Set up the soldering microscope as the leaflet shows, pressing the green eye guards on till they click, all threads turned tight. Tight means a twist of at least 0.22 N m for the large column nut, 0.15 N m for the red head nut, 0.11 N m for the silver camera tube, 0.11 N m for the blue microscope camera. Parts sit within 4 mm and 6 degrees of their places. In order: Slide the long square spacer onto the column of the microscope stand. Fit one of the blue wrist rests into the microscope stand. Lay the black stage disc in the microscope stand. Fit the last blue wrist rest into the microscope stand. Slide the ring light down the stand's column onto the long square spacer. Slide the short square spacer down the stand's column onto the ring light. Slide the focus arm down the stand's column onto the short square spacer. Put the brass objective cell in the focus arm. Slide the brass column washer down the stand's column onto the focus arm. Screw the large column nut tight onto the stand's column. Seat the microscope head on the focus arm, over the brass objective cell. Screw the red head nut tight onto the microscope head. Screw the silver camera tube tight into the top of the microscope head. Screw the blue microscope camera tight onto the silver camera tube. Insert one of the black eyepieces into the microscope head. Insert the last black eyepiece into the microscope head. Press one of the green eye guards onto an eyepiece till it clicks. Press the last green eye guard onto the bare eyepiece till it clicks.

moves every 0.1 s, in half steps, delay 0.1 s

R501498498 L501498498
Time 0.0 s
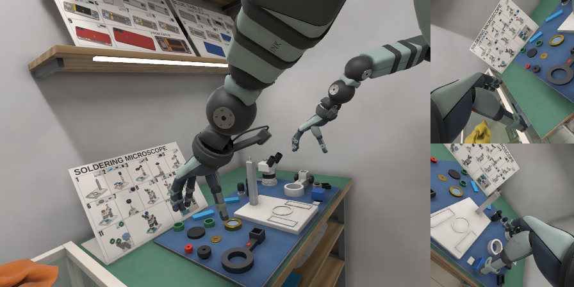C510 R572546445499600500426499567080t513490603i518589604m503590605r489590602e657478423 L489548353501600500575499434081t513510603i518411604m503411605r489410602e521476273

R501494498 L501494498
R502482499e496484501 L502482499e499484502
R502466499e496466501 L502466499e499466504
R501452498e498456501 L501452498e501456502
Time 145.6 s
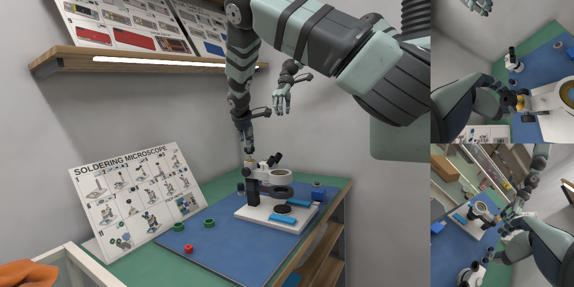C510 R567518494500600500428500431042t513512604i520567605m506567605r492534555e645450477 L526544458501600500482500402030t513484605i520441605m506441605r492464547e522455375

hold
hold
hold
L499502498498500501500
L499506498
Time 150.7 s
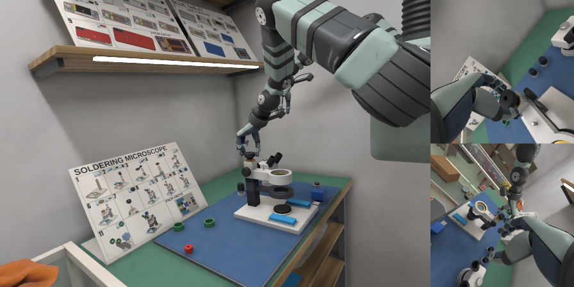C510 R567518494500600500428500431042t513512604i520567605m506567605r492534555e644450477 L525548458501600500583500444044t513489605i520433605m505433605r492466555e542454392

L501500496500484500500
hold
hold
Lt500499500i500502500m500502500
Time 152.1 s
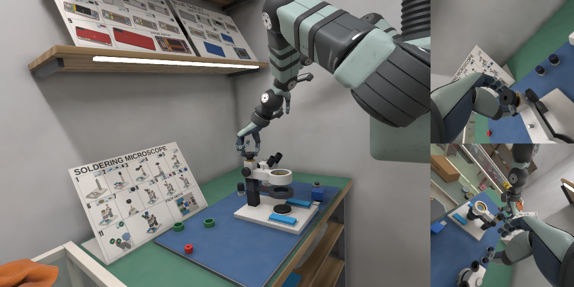C510 R567518494500600500428500431042t513512604i520567605m506567605r492534555e645450477 L525548458501600500586500450030t513482604i520439605m505439605r492466553e544454394

L499498498500522500500r500500498
L501498496500548500500t501487498r500500498
L501498496500576500500r500500498
L501498496500596500500t501486497r500500498
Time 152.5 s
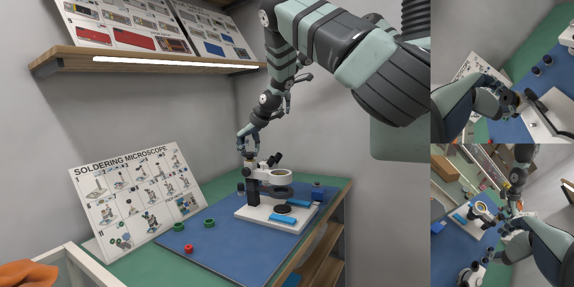C510 R567518494500600500428500431042t513512604i520567605m506567605r492534555e644450477 L525548458501600499565499424030t513482605i520439605m505439605r492466551e537452387

L501498496502606499500t501485496i499508498m500507498r500500498
L501498496502608499500r500499498
L501498498500608500500t501484496i499510498m500508498
L501498498500608500500t501484496m500509498r500499499
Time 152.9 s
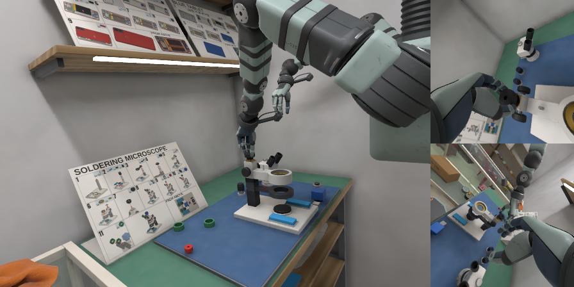C510 R567518494500600500428500431042t513512604i520567605m506567605r492534555e645450477 L525548458501600500502500400030t513481604i520439605m505439605r492466548e523456377

L503498497500608500500r500499499
L503498497502608499500
L503498497502608499500
L503498495500608500500
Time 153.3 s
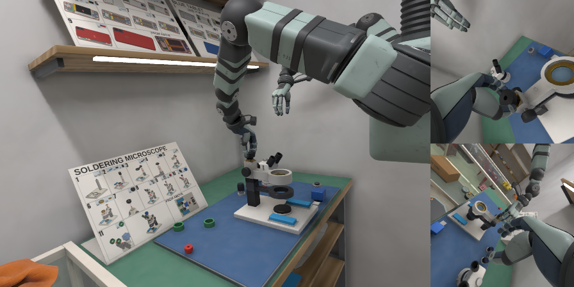C510 R567518494500600500428500431042t513512604i520567605m506567605r492534555e645450477 L525548458501600500430500429030t513482604i520440605m505440605r492464547e519466383

L503498495498608501500
L501498496498600501500
L500498494500564500500
L500498494500524500500
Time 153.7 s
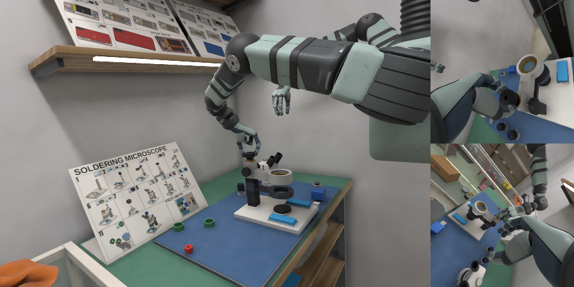C510 R567518494500600500428500431042t513512604i520567605m506567605r492534555e645450477 L525548458500600499400500496030t514482604i520440605m505440605r492464547e522479395

hold
hold
hold
hold
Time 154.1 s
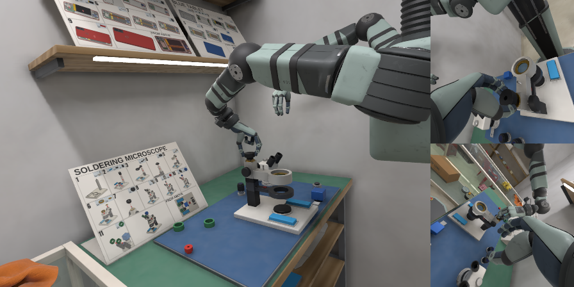C510 R567518494500600500428500431042t513512604i520567605m506567605r492534555e645450477 L525548458500600499400500500030t513482604i520440605m505440605r492464547e522480395

L500498494500498500500t500487497i499507499m500506498
L500498494500494500500t500496499i500502499m500502499
L500498494500490500500t500501500i500499500m500499500
L501498496500482500500
L501498496500462500500t501500500i500499500
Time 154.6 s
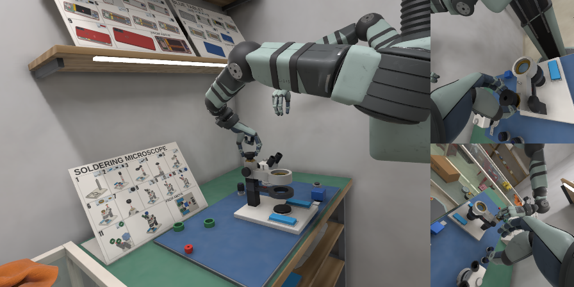C510 R567518494500600500428500431042t513512604i520567605m506567605r492534555e645450477 L525548458500600499400500495033t512484604i520439605m505439605r492464547e522478394

L501498496500442500500t501500500i500499500m500499500
L503498495500420500500t501502500i500497500m500497500
L501498496500402500500t501505500i500495500m500494500r500501502e483444440
L501498496500394500500t500504500r500501504
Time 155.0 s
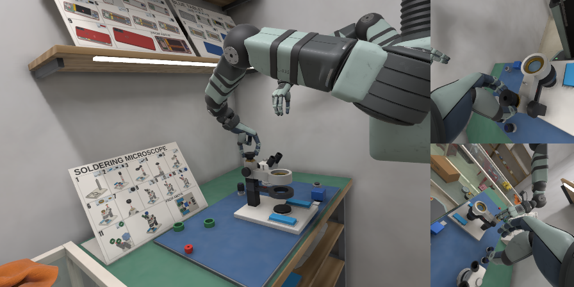C510 R567518494500600500428500431042t513512604i520567605m506567605r492534555e645450477 L525548458501600499420500440038t513486604i520435605m505435605r492465548e519467383

L501498498501392502500m500497500r500501505
L502498499502392501500r500501505
L500498500502394501500r500501504
L500498500500394500500
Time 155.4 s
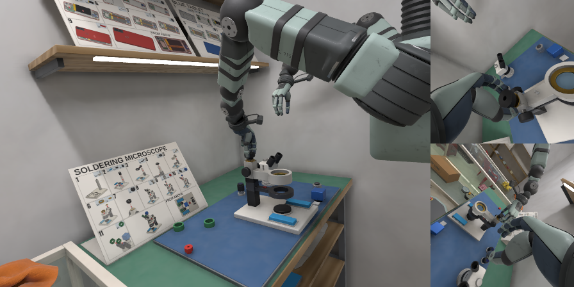C510 R567518494500600500428500431042t513512604i520567605m506567605r492534555e645450477 L525548457501600499478499402043t513488604i520433605m505432605r492466553e521457377

L499498498500392500500m500501500
L501498498501392502500
L502498499501394502500
L500498500500404500500
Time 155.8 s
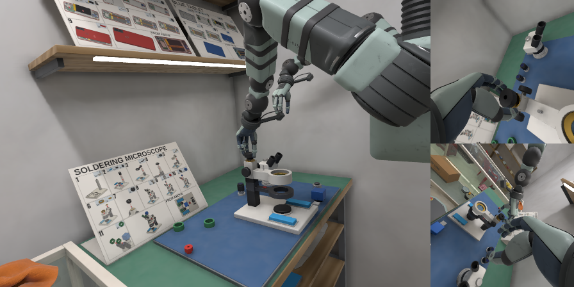C510 R567518494500600500428500431042t513512604i520567605m506567605r492534555e644450477 L525548457501600499554499416043t513489604i520433605m505433605r492467555e536452387

L499500498502420499500
L499500496502454499500
L501500496500484500500
hold
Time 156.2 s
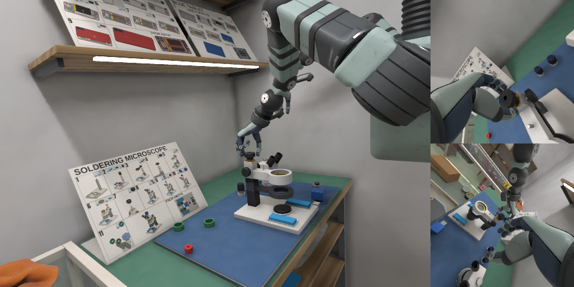C510 R567518494500600500428500431042t513512604i520567605m506567605r492534555e644450477 L525548458501600500587500450043t513489604i520433605m505433605r492467555e544454394

hold
Lt500498500i500502500m500502500
Lt500495500i500505500m500505500
Lm500505500
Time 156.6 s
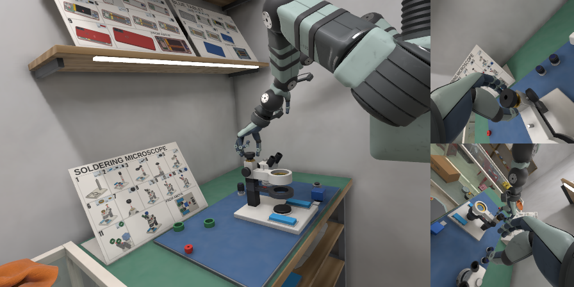C510 R567518494500600500428500431042t513512604i520567605m506567605r492534555e644450477 L526548458501600500586500450041t513488604i520434605m505434605r492467555e544454394

L499498498t499495500i500505500m500505500
Lt499496500i500505500m500506500
Lt500499500i500505500m501500500
Lt500496499i499501500m500502499
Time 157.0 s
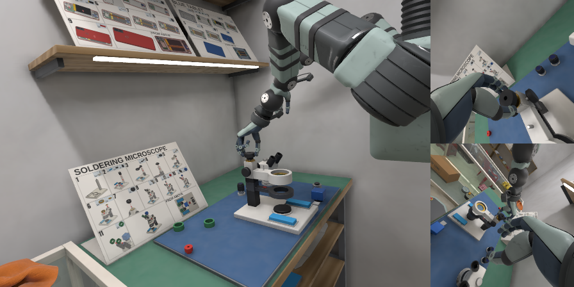C510 R567518494500600500428500431042t513512604i520567605m506567605r492534555e644450477 L525548458501600500586500450032t513483604i520439606m505439606r492466555e544454394

Lt501489498i499504499m500505498r500499498
Lt501483496i499507498m500509497r500500497
Li499508498
L499498496500504500500t501483496i499509498m500510497r500500498
L499498496500522500500r500500498
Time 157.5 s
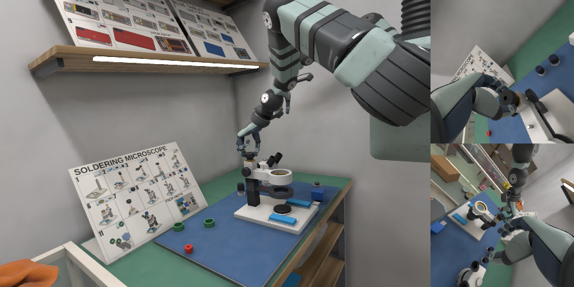C510 R567518494500600500428500431042t513512604i520567605m506567605r492534555e644450477 L525548458501600500585499447030t514482604i520440605m505440605r492466552e544454394

L501498496500548500500r500500498e459494469
L501500496500576500500t500483496r500500498
L501500496502596499500
L501498496502606499500r500499498
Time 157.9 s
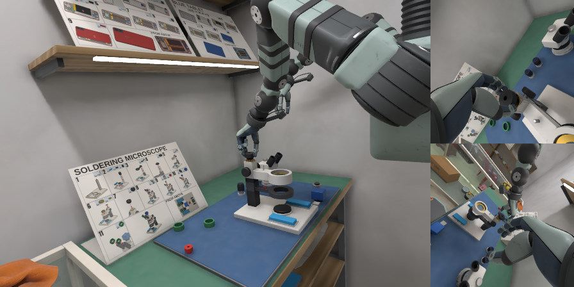C510 R567518494500600500428500431042t513512604i520567605m506567605r492534555e644450477 L525548458501600500550499413030t513482604i520440605m505440605r492466550e532452384

L501498496500608500500
L501498496500608500500
L501498498500608500500r500499499
L501498498500608500500
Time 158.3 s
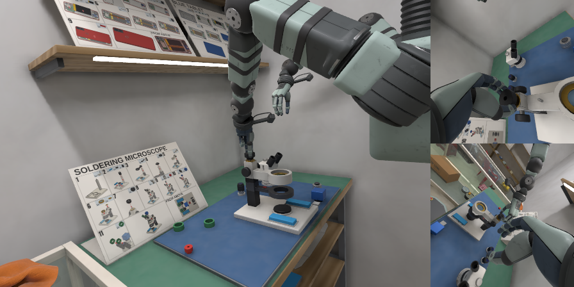C510 R567518494500600500428500431042t513512604i520567605m506567605r492534555e645450477 L525548458501600499473499404030t513482604i520440605m505440605r492465548e521458377

L501498496502610499500
L501498498502608499500
L501498498500608500500
L501498496500608500500
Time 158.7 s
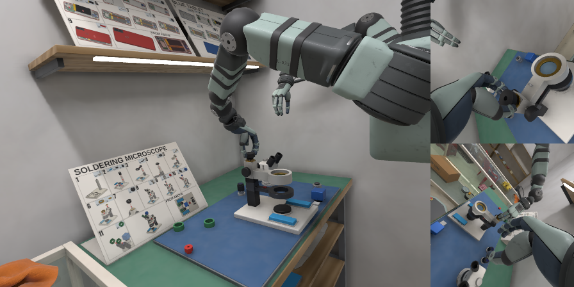C510 R567518494500600500428500431042t513512604i520567605m506567605r492534555e645450477 L525548458500600499407500462030t513482604i520440605m505440605r492464547e519469386

L501500496500600500500
L501498496500564500500
L501498496500524500500
hold
